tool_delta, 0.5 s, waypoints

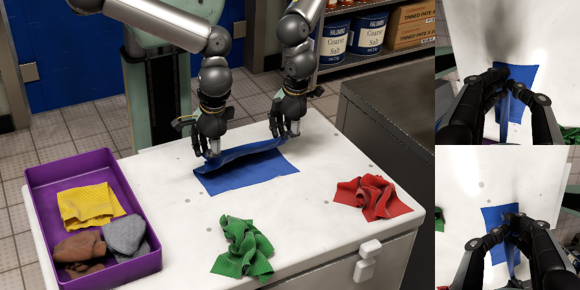R -26 825 1069, -9 98 18, -42 -20 89, 0, tips 0 -6 143, 23 4 144, 0 11 147, -23 4 145. L 175 839 1166, -7 98 17, 41 19 -89, 0, tips 0 7 143, 23 -5 144, 0 -11 146, -23 -5 144. Base. Camera 1780, 0 60 80, 100 0 0

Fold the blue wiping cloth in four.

R502468524487500500500t500505498i500499500m500492497r500501500 L498530515513500500501t500495498i500499500m500506498r500500500 B499500500
